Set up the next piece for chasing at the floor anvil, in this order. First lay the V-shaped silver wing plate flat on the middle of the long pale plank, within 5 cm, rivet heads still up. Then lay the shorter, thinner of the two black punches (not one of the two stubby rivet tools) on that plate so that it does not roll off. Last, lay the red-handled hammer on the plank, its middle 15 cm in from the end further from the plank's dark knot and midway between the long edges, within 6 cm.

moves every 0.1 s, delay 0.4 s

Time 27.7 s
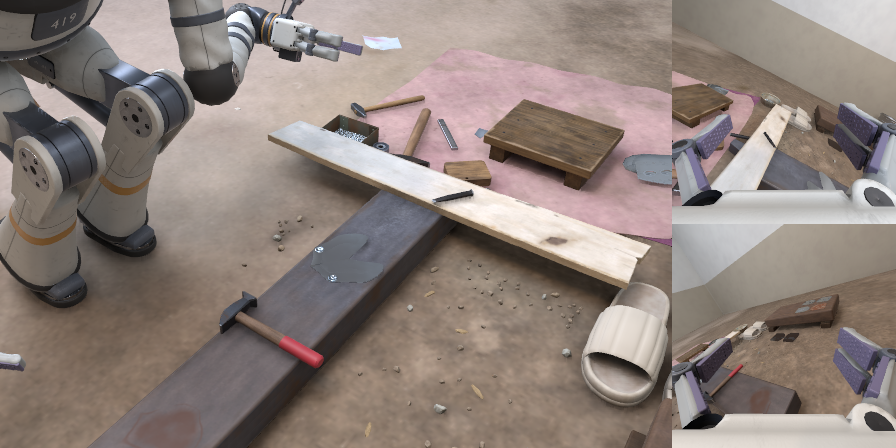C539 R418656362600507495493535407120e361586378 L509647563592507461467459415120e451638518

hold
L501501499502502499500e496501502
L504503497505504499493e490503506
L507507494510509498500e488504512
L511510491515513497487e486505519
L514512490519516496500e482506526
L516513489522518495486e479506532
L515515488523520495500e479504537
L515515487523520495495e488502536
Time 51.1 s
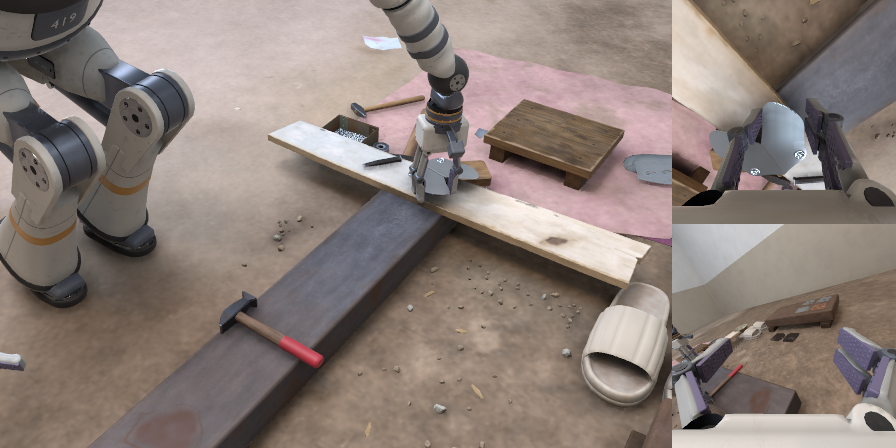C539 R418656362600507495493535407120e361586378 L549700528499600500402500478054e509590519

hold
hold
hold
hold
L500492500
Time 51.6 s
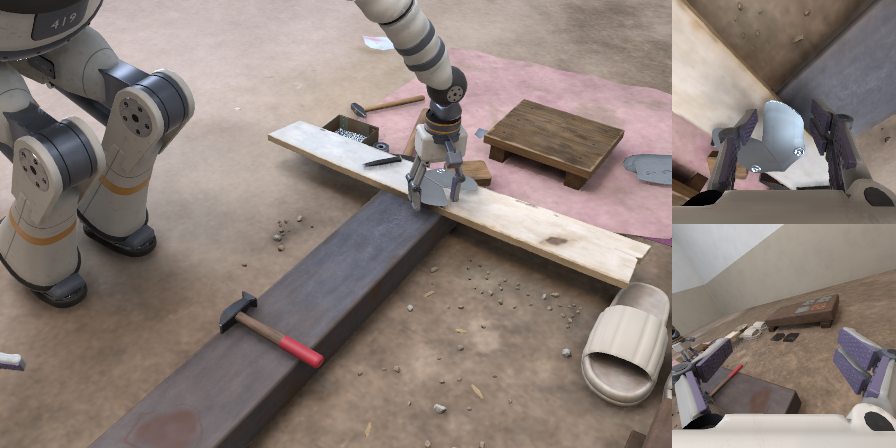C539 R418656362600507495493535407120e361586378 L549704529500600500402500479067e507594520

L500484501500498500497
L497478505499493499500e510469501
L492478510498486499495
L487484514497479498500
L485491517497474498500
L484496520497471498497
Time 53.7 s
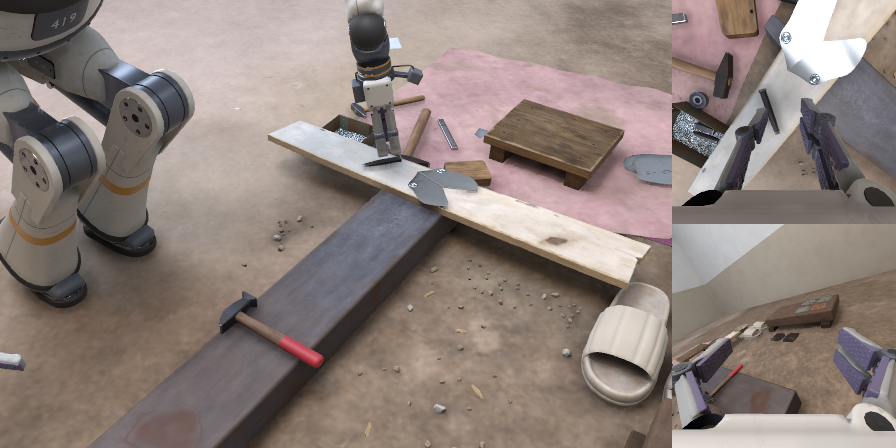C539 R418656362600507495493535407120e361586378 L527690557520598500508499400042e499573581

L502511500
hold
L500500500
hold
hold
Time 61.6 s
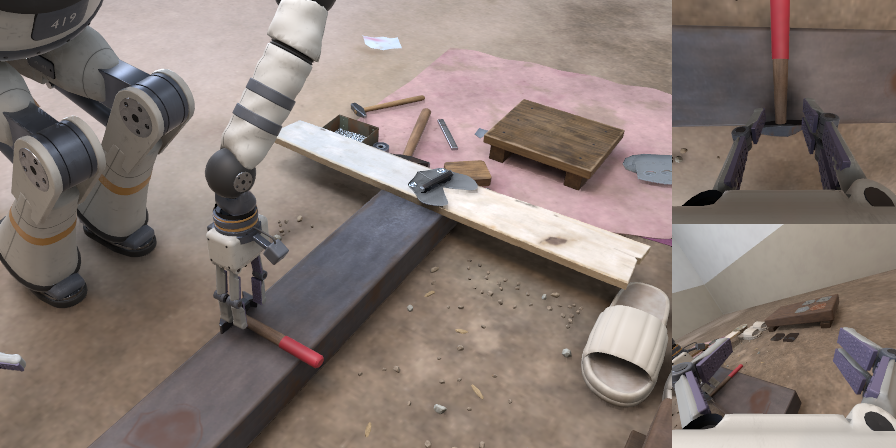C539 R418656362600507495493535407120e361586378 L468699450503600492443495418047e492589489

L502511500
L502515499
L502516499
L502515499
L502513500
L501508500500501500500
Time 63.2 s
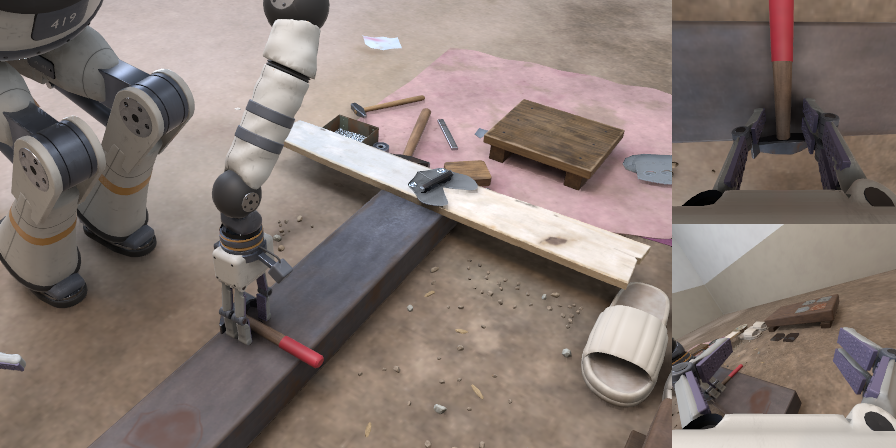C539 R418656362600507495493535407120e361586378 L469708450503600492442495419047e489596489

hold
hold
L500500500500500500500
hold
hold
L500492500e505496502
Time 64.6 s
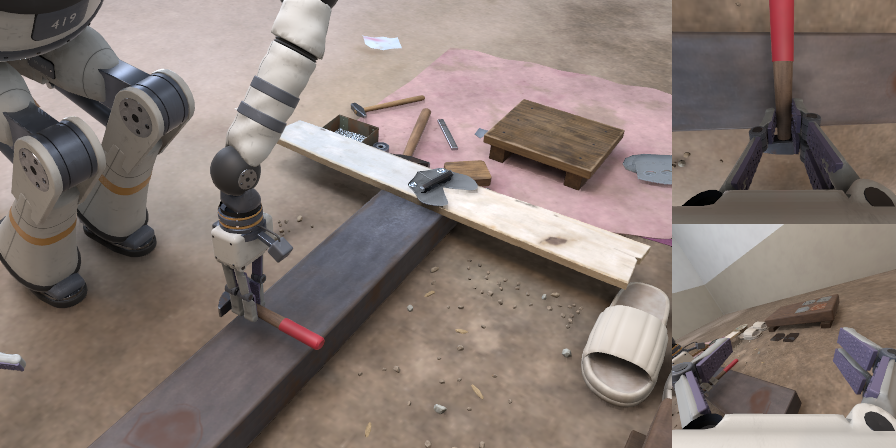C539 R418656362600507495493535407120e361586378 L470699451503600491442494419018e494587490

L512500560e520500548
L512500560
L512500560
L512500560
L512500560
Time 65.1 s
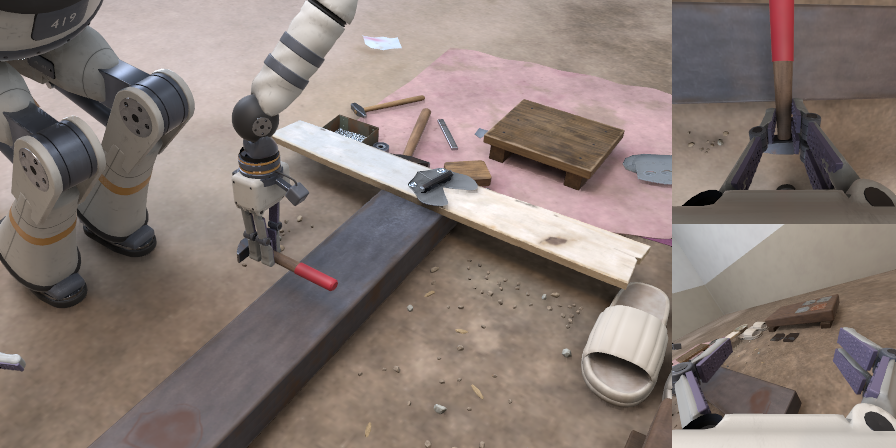C539 R418656362600507495493535407120e361586378 L475693479503600491442494419018e507582509

L512501559e501494560
L512500560e493496571
L512500560e485495578
L512500561e476493578
L513500559e469491571
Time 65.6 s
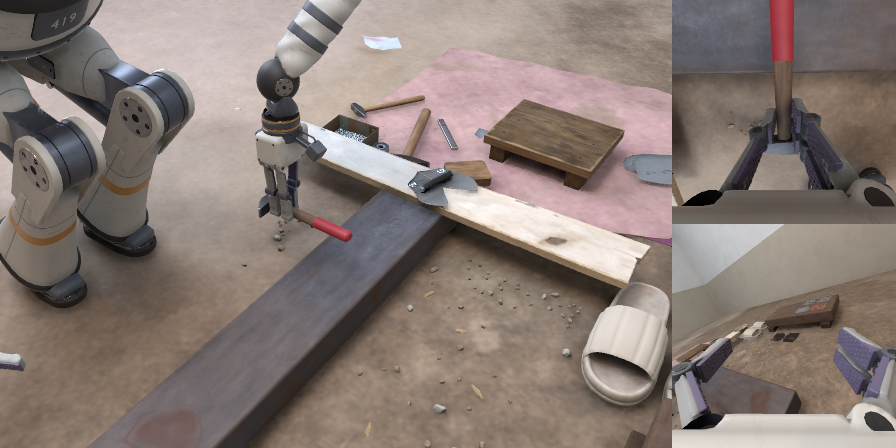C539 R418656362600507495493535407120e361586378 L481693509503600491442494419018e513581536

L513500561e463490565
L513500560e458490559
L513500559e448496557
L512500557e439501554
L510500555e448502539
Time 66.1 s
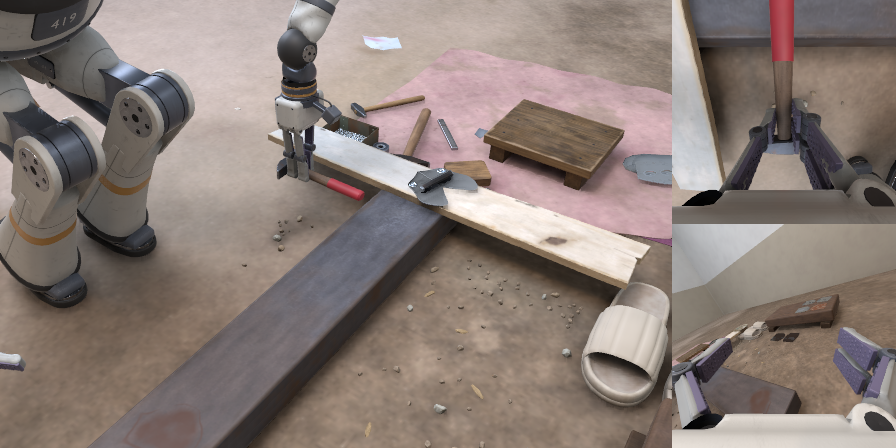C539 R418656362600507495493535407120e361586378 L487693535502600491441494419018e505578573

L510503554e470498520
L511507552
L509514535501500499500
L508518520502500498500
L503519505502501500500
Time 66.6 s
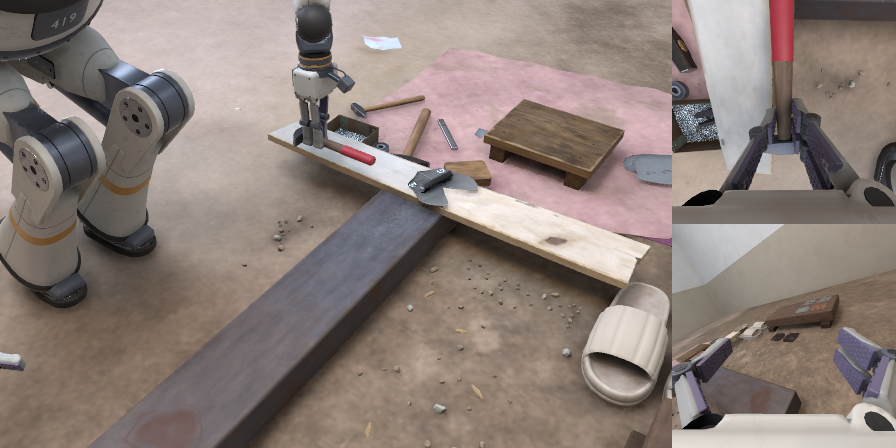C539 R418656362600507495493535407120e361586378 L493693565502600491442494419018e479575599

L499516499
L494513497500500501514
hold
hold
hold
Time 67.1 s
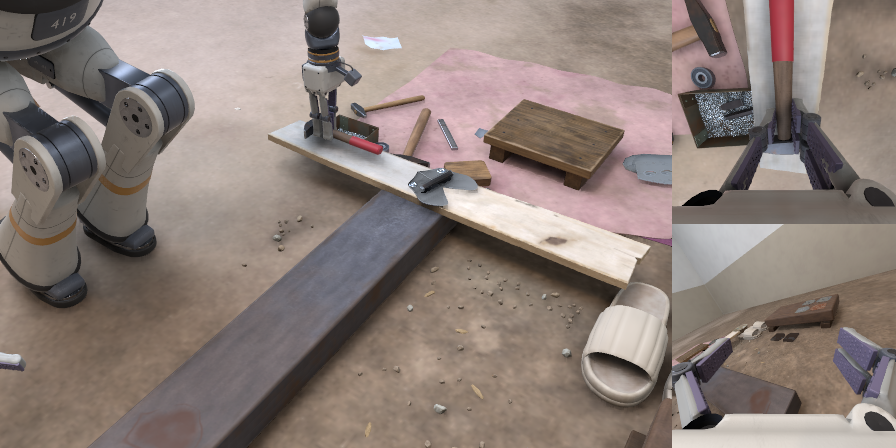C539 R418656362600507495493535407120e361586378 L498700583504600492442495419018e487576594

hold
hold
hold
hold
L501493500e502493501
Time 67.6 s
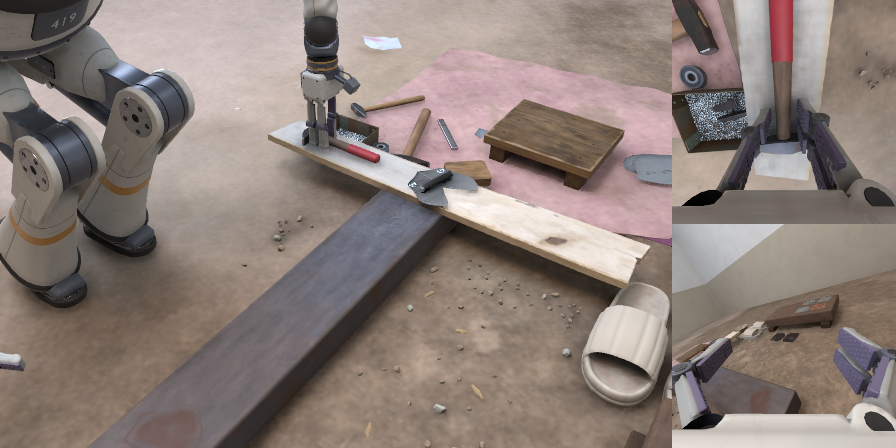C539 R418656362600507495493535407120e361586378 L496703582503600491442495419033e488579592

L501486501501500500504e494489508
L502478500501499499500
L500473501502500499500
L503466503504500498519
L508458508509500494500
L513454512513500490517
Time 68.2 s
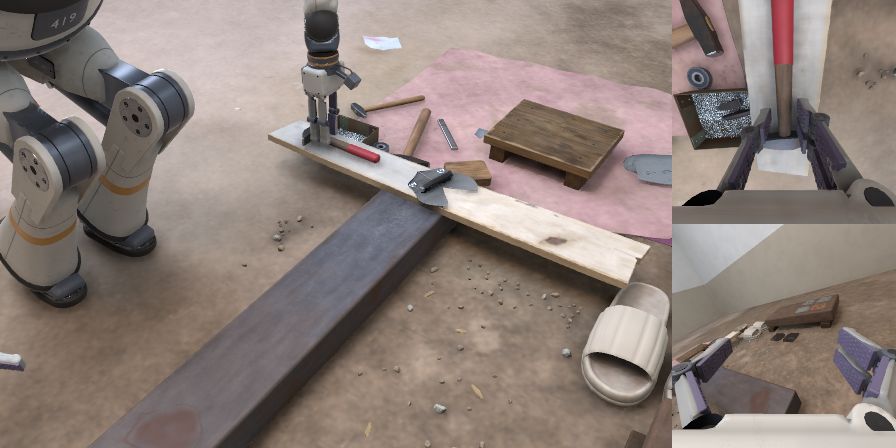C539 R418656362600507495493535407120e361586378 L497701582504600492442496419033e487577593

L515455513514499489500
L514461512513499490508
L510471509510499493500
L507482506507500495500
L504491503
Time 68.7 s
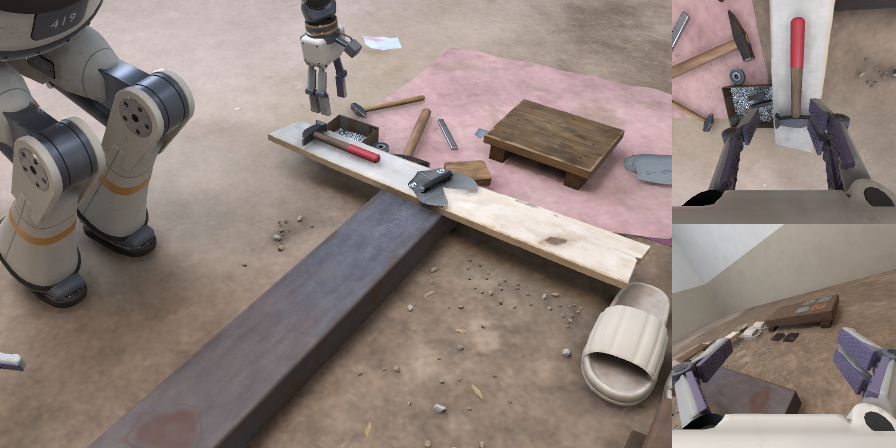C539 R418656362600507495493535407120e361586378 L500680585513599506442512419065e464570607

hold
L500499501
hold
hold
hold
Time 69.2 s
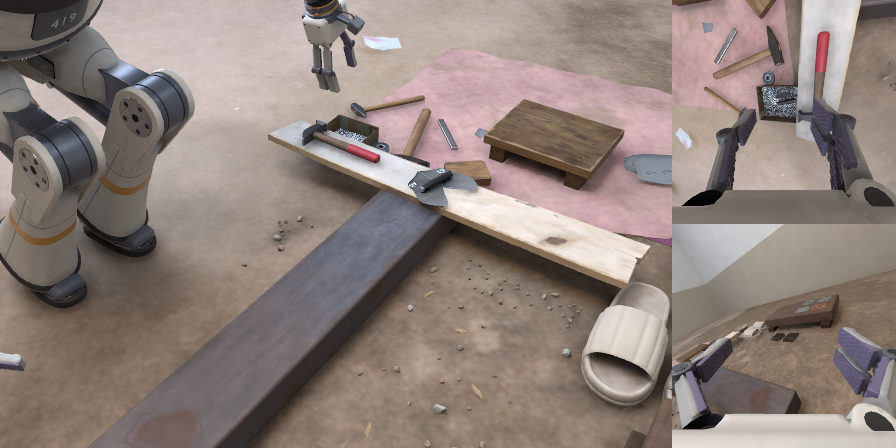C539 R418656362600507495493535407120e361586378 L504670588522596518445527421070e455566609

hold
hold
hold
hold
hold
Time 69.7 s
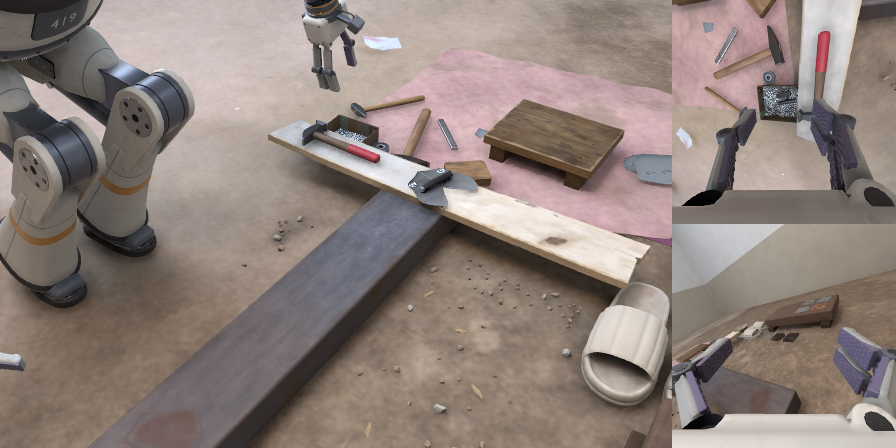C539 R418656362600507495493535407120e361586378 L504670589522596518445527421070e455566609

hold
hold
hold
hold
hold
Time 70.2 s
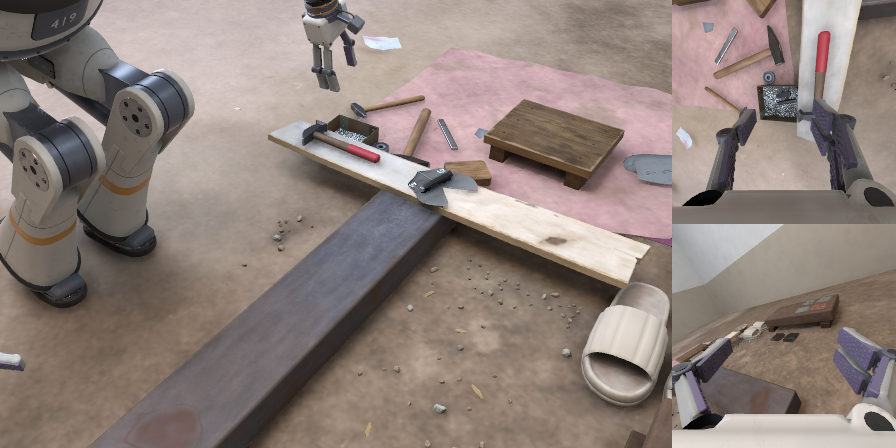C539 R418656362600507495493535407120e361586378 L504670589522596518445527421070e455566609

done
